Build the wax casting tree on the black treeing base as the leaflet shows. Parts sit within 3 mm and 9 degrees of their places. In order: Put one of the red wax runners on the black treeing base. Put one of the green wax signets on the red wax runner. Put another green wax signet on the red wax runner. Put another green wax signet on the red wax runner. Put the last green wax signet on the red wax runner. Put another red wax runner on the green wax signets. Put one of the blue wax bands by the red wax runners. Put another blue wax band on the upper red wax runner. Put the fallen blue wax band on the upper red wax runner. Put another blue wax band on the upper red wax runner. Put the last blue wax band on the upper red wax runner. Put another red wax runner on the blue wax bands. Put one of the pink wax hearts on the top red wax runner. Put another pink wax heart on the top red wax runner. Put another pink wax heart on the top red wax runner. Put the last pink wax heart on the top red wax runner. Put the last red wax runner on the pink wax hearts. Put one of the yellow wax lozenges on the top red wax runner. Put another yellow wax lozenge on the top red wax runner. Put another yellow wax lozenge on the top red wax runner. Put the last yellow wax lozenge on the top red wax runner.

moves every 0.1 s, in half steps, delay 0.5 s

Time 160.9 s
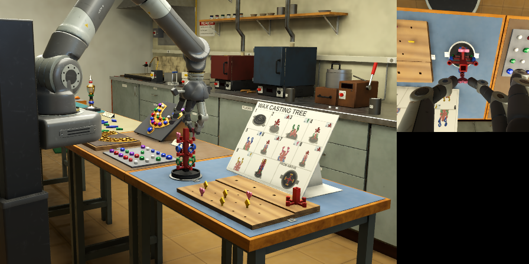C510 R497577677498600503444496583021t500477676i530614666m500521678r470615664e434447631

hold
hold
hold
Rt500501500i500503498m500498500
R500498500t500499500i500501500m500499500
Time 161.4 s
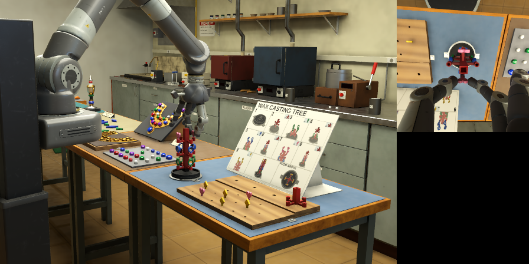C510 R497579677498600503444496583021t500477676i530614666m500521678r470615664e434448632

R500496500t500498500m500501500
R500496500t500497500m500503500
R500494500
R500490500t500499500i500501499r500501499
R501482498i500506496r500505496
R500472494i500508494r500507495
R503462471i500508493
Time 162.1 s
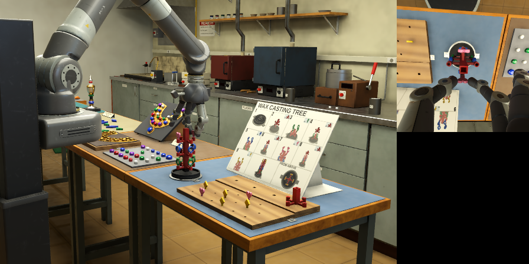C510 R497578677498600503444496583023t500475676i530614666m500521678r470615664e434447631

R507458445i500506495r500504497
R508472419r500503498
R509492400
R512506395
R512514395
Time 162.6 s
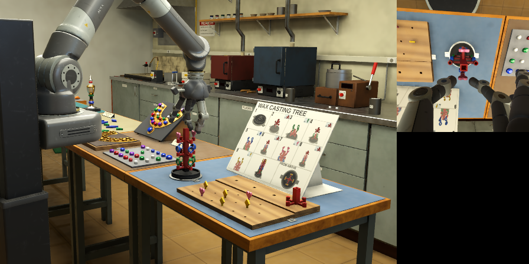C510 R497573676498600503444496583027t500474676i530620661m500524679r470621660e432444628

R512518393e504490469
R512518395
R509522396
R511528397
R511542403
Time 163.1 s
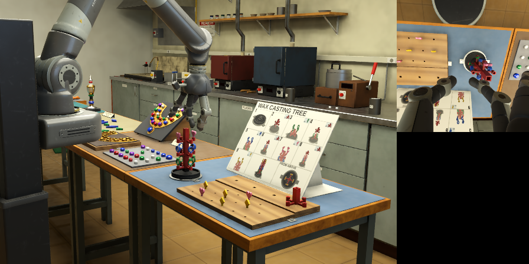C510 R499570651498600503444496583027t500474676i530624657m500524679r470625657e432438615

R509558411
R507574428
R506584442
R504586463
R504578480e557538508
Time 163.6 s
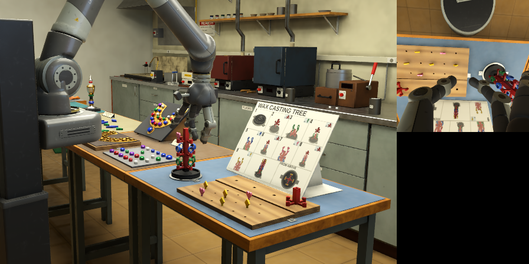C510 R502576622498600503444496583027t500474676i530624657m500524679r470625657e437437607

R501558492e542530508
R499536497e525518501
R498516499501500498500e511508500
R500504500
hold
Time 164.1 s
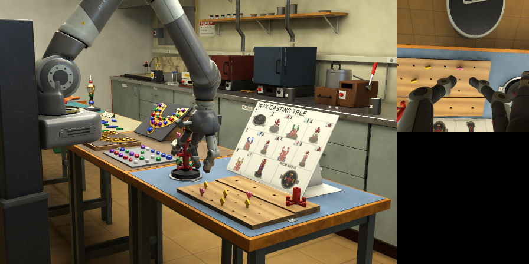C510 R504598606497600503444496583027t500474676i530624657m500524679r470625657e454447607

hold
R500512500
R500524500
R500528500
R500526500
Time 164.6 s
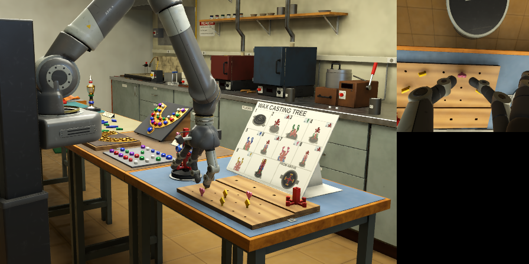C510 R504605605498600503444496583027t500474676i530624657m500524679r470625657e457450607

R499518497
R500510500
hold
R500502500
hold
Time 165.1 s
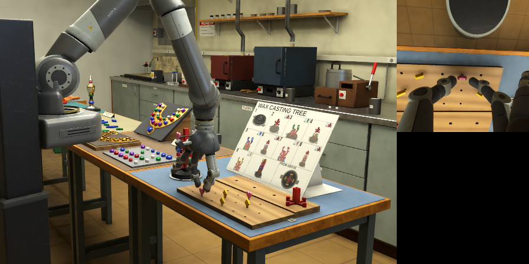C510 R504610605498600503444496583027t500474676i530624657m500524679r470625657e461453607

hold
Rt500505500m500495500
Rm500494500
Rt500505500
Rt500502499i500499501m500496498r500499501
R500498500i500497502r500497502
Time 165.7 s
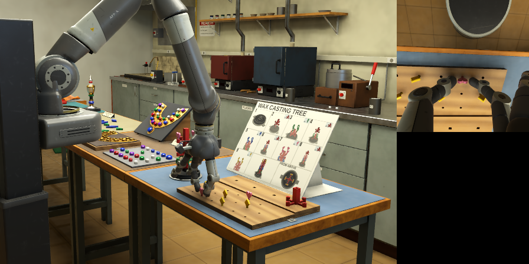C510 R504612605498600503444496583027t500474676i530624657m500524679r470625657e462454607

R500486500i500497503r500496503
R499472502500504500500i500497502m500497499
R499454508500516500500i500495504r500495504
R496442516500528500500
R495442528498534499500
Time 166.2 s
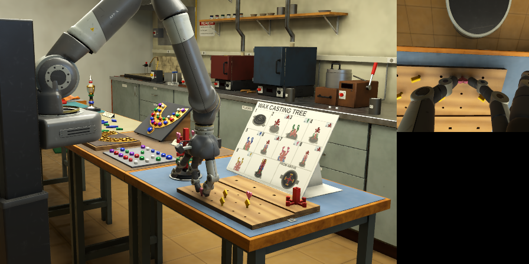C510 R504612605498600503444496583021t500476676i530623659m500521678r470623658e462454607

R493448538497536501500
R491458544499536502500
R493464545500536500500i500499501r500499501
R493468545500536500500e459492533
R492470546499536502500
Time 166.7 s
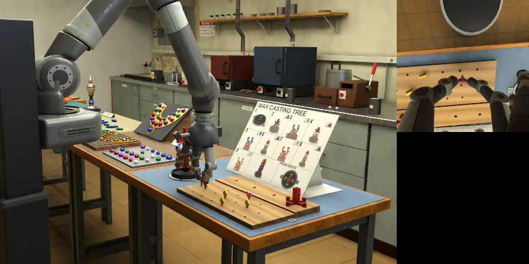C510 R504599609499600503461497592021t500476676i530617663m500521678r470617663e452446610

R492474548499536502500
R492476548500536500500
R492478548500536500500
R492480548500534500500
R492482548500534500500
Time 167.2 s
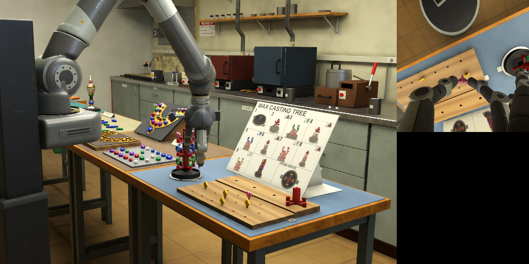C510 R501589621500600503495497600021t500476676i530616664m500521678r470616664e440443618

R492480548500536500500
R492480548500536500500
R491480550500536500500
R492480553500536500500
R491478555500536500500
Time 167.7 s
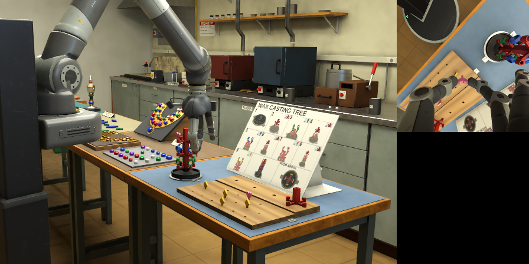C510 R499583636501600503532497595021t500476676i530616664m500521678r470616664e431442624

R489480554500536500500e467508530
R490480556503536499500e468510532
R489482560502534501500e471512529
R490484558500532500500
R494498543500524500500
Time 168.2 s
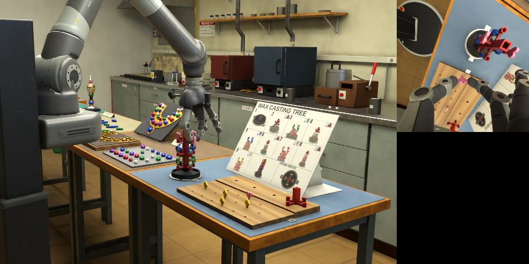C510 R497577649502600502560497580021t500476676i530616664m500521678r470616664e423443631

R497508525500514500500
R498510510
hold
R500500500503500499500
hold
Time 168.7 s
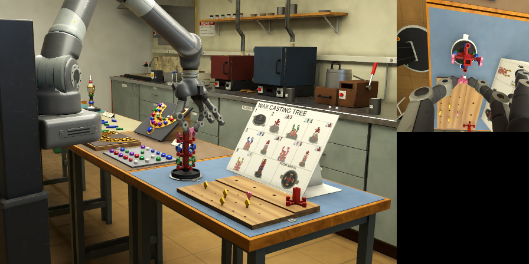C510 R494573664503600502581497558021t500476676i530616664m500521678r470616664e416447639

hold
R501502498
R501506498
R501510498
R501512498
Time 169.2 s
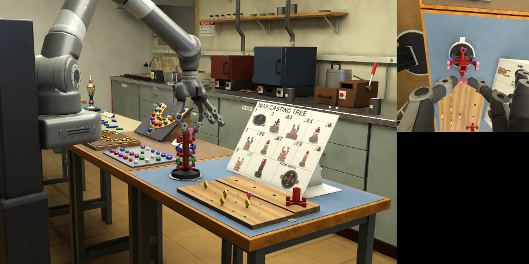C510 R494575665503600502583496555021t500476676i530616664m500521678r470616664e415447640

R501512498
R501510498
R500508500
R500508500
hold
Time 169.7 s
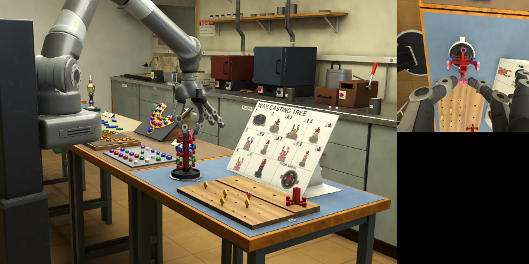C510 R494577665503600502583496556021t500476676i530616664m500521678r470616664e416448641

hold
hold
hold
hold
hold
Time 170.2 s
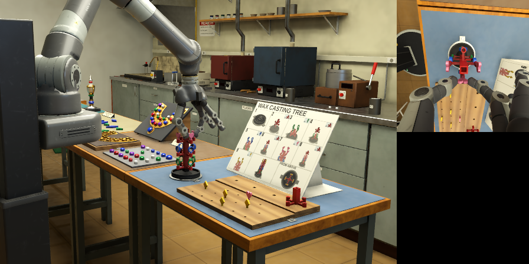C510 R494579664503600502583496556021t500476676i530616664m500521678r470616664e417449642

hold
Rm500498500
R500498500t500501500m500499500
R500496500t500499500m500501500
R500496500t500497500m500502500
R500494500
R500492500498498499500
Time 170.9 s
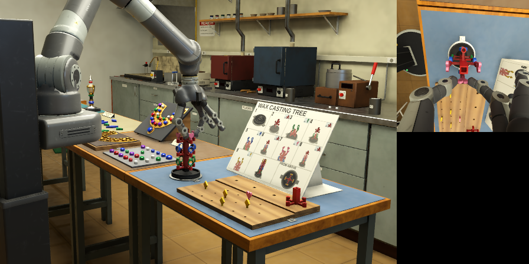C510 R494579664503600502583496556021t500476676i530616664m500521678r470616664e417449642

R501484498i500504497m500502500r500504497
R506478491500494500500i500506495r500506495
R521486470500484500500i500506494r500507494
R536500448500472500500i500504496
R543514440499466502500i500505496r500504497
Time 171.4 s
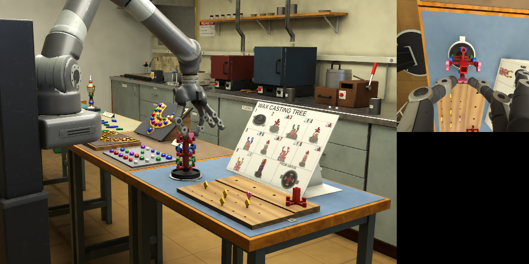C510 R494577664503600502583496556026t500474676i530616664m500523679r470616664e416448641

R543520440499466502500i500505496
R540522443500464500500i500505496
R537522446498464499500i500504497e545506485
R536522448498464499500e542510487
R535522449500464500500e543510483
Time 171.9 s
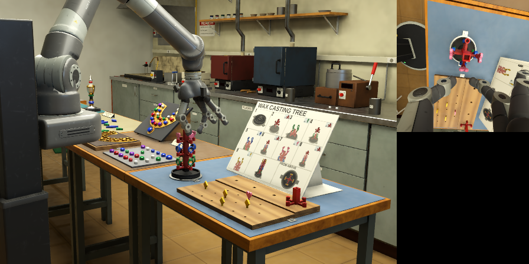C510 R500575657503600502573496568028t500474676i530619662m500524679r470623658e423446635

R535522449500464500500
R535522449500464500500
R534522451500466500500
R534522451500466500500
R534522451500464500500
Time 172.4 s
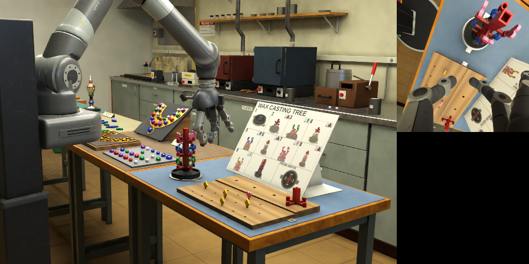C510 R510582641502600502545497589028t500474676i530624658m500524679r470625657e436448631

R534522451500464500500
R534522451500464500500
R535522449501464498500
R536522448501464498500
R536524448500466500500
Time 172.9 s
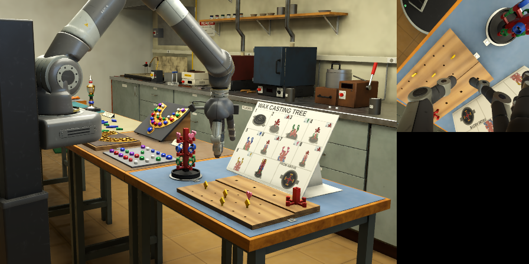C510 R520588628500600502512498599028t500474676i530625657m500524679r470625657e449451623

R538526448500466500500e542524469
R537528446500464500500e543526468
R537530446501466498500e543528463
R536530448501470498500e541530462
R526528461500478500500e531526471
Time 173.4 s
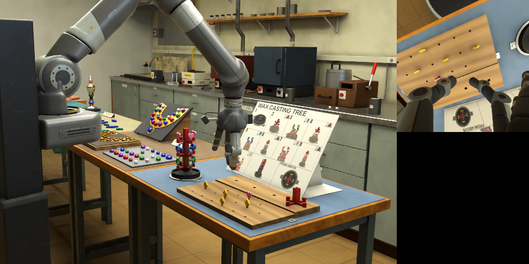C510 R530594614499600503477497597028t500474676i530625657m500524679r470625657e461456614

R515522478500486500500e520518482
R506512491501492498500e509508493
R503502499
hold
hold
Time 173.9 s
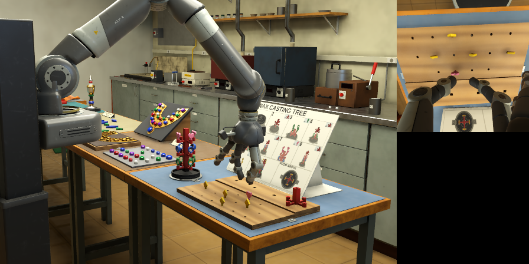C510 R540602599498600503448497586028t500473676i530625657m500524679r470625657e472464605

R498512499
R498524499
R500530500
R500526500500502500500
R500518500
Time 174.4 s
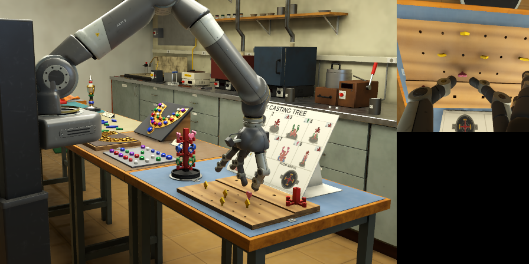C510 R541605597498600503444497583028t500473676i530625657m500524679r470625657e473465604

R500512500500500500500
hold
hold
hold
hold
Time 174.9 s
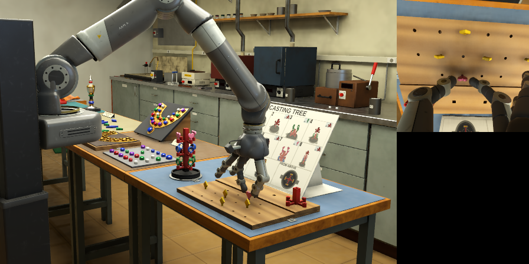C510 R541611598498600503445497583028t500473676i530625657m500524679r470625657e476469604

Rt500504500m500495499
Rt500505500m500494499
Rt500505500
Rt500501499m500498499
R500498500t500501499i500496503m500497499r500497502
R498486499i500494505r500496503
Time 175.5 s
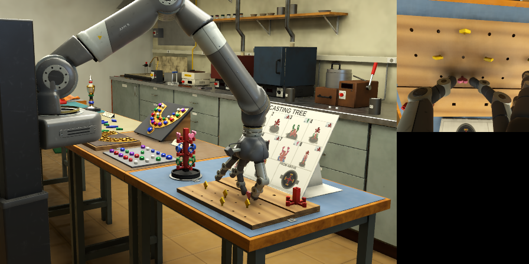C510 R541612598498600503445497583027t500474676i530625657m500524678r470625657e477469604

R496470505500502500500t500502499i500494505m500496499r500495504
R484454524500512500500i500496504r500495504
R469446546500524500500i500496503r500495504
R455444564499532502500
R448446572497536501500e437458555
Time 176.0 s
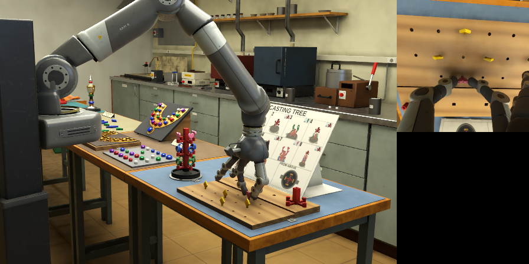C510 R541611598498600503445497583021t500476676i530622659m500521678r470623659e476468604

R449450574497538501500e435462556
R449454574499538502500e436468548
R450458571499538502500
R454460568500538500500
R454460568500538500500
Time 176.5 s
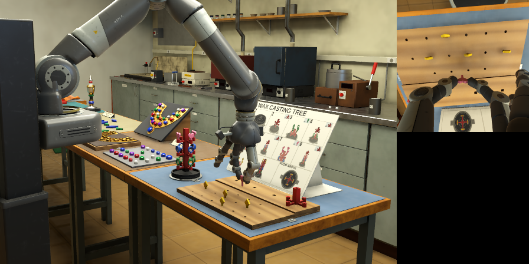C510 R533598608499600503462497592021t500476675i530615664m500520678r470616663e463457612

R452460567499538502500
R454460566499538502500
R457462565500538500500
R454462566500538500500e441486524
R454460566500536500500e442488522
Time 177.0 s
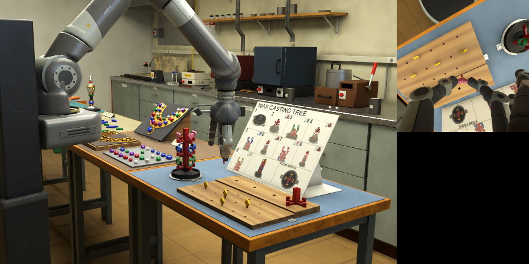C510 R520586628501600503498497600021t500476675i530616664m500520678r470616664e445449623

R454460568500536500500e444488516
R454460568500538500500e447490513
R451462569501538503500e448492512
R450464573502538501500
R447474578500538500500
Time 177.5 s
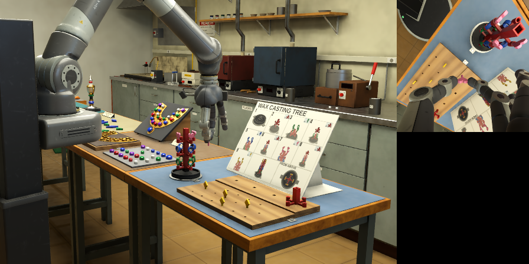C510 R506574648502600502537497593021t500476675i530616664m500520678r470616664e429444629

R445490579500536500500
R454524566500534500500
R469552546502528501500
R487554523502518501500
R498540506502510501500
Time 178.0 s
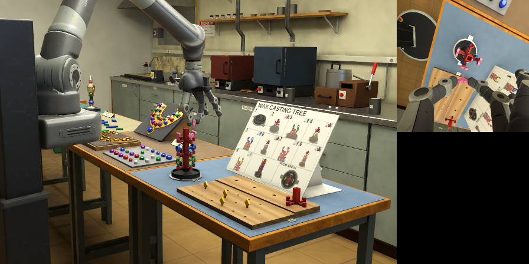C510 R494564666503600502565497576021t500476675i530616664m500520678r470616664e414442633

R501520498
hold
R498500499500500500500
hold
hold
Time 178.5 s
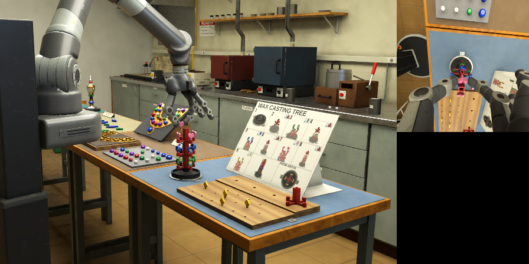C510 R485573679503600501582497557021t500476675i530616664m500520678r470616664e411448642

R500504500501500496500e490500503
R498508499502500494500e486500503
R498510499502500494500
R500510500
R501510498500500500500
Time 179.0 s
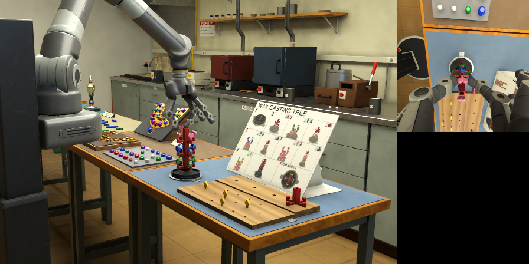C510 R485574679503600502583497556021t500476675i530616664m500520678r470616664e411448642

R500512500
R500510500
R500506500
hold
hold
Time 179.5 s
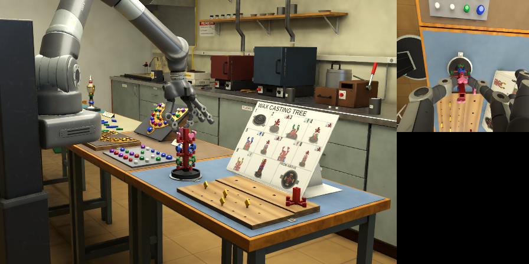C510 R485577679506600503583493556021t500476675i530616664m500520678r470616664e409448643

R500500500
hold
hold
Rt500502500m500498499
R500498500t500501500m500499500
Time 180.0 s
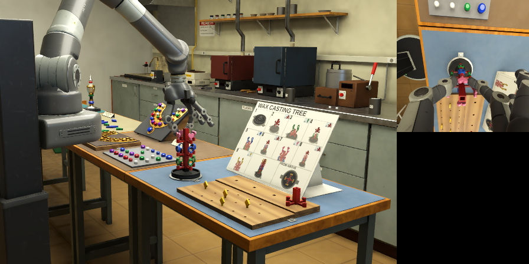C510 R485579679506600503583493556021t500476675i530616664m500520678r470616664e410449644

Rt500499500m500501500
R500496500t500498500m500502500
R500494500
R500490500
R501482498500498500500i500503498m500502500r500503498
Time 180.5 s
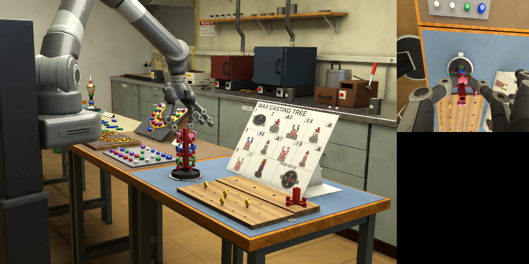C510 R485579679506600503583493556021t500476676i530616664m500521678r470616664e410449644

R504472495500496500500i500506496r500505496
R519464480500490500500i500507495r500506495
R537462461497482501500i500505496r500505496
R558478441497474501500i500503497r500504497
R571498429497470501500
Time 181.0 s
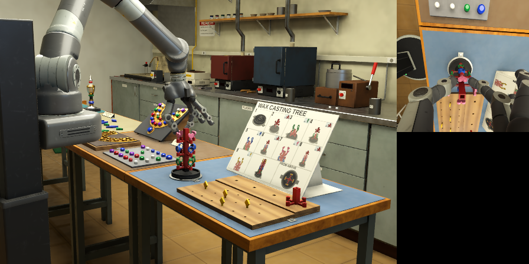C510 R485576679506600503583493556025t500474676i530616664m500523678r470617663e409448642

R575512424497468501500r500501499e559506487
R573518424498466499500i500504497e560510489
R571522425498464499500
R573524426498464499500i500503497r500502498
R572524427498464499500
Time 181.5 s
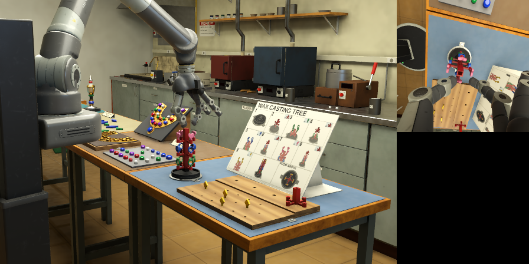C510 R496570666505600503570495571026t500474676i530622659m500524678r470624657e417444635

R569524430497464501500
R567522430498464499500
R567522430498464499500
R567522430498464499500e561526477
R568522432498464499500
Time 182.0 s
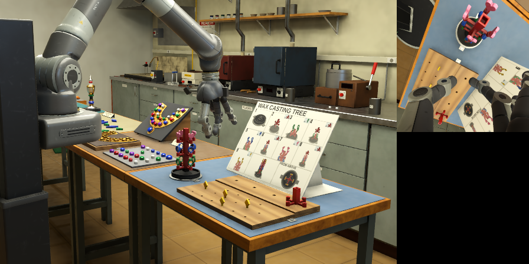C510 R516576646504600502542496591026t500474676i530625657m500524678r470622659e436447630

R568524432498464499500
R567524428498464499500
R568524426500464500500
R569522429500464500500
R572524427498466499500e557546458
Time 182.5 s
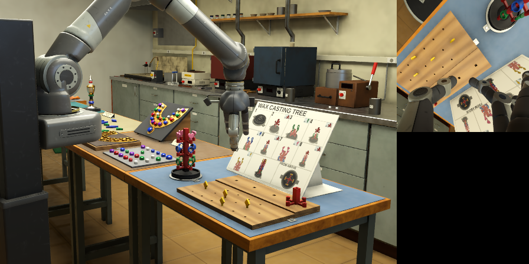C510 R537583625502600501505499600026t500474676i530625657m500524678r470622659e454454623

R573524426498466499500e557552458
R572526427500466500500e556554451
R570526427500468500500
R563528435498474499500
R554528446499478497500
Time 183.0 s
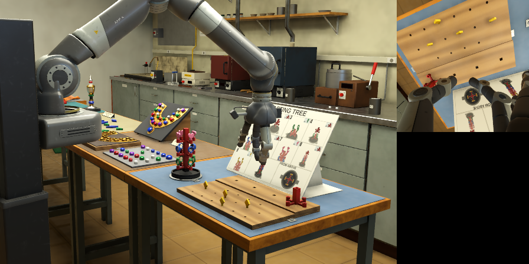C510 R554589607501600501474500597026t500474676i530625657m500524678r470622659e471465611

R536524465501484498500
R520518478501490498500
R508510490
R503502499
hold
